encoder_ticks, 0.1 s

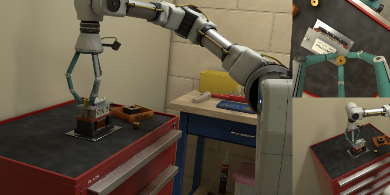R joints 125 41 -101 103 114 -94 -19, 575 -171 119, 0 0 -100, 18 98 0, 32, tips 0 -22 199, 20 11 200, -20 11 200. Torso joints 295. Base. Camera 154 866 392, 22 -95 -22, -97 -24 7
3470,2512,900,3223,3346,975,1836,32,0,-22,199,20,11,200,-20,11,200,295,0,0,2048

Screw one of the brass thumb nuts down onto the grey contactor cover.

3433,2518,950,3225,3323,947,1396,32,0,-22,199,20,11,200,-19,11,199,295,0,0,2048
